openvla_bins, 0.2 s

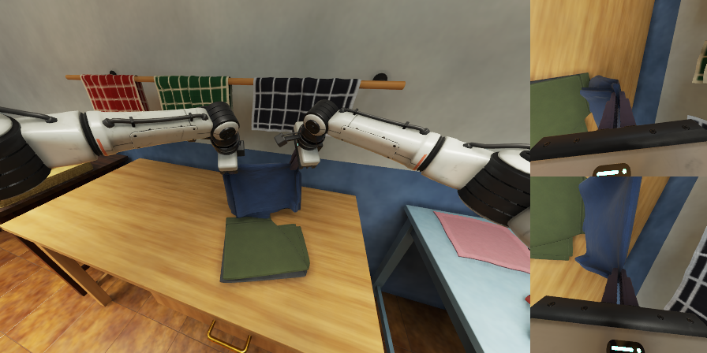R 102 -41 637, -9 34 93, -11 -94 33, 6. L -113 -26 611, -8 35 93, -11 -93 34, 7. Base. Head 0 32. Camera 1388, 0 -85 -53

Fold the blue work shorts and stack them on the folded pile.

128 127 129 129 129 128 12 128 127 130 130 128 128 10 128 128 128 128 128
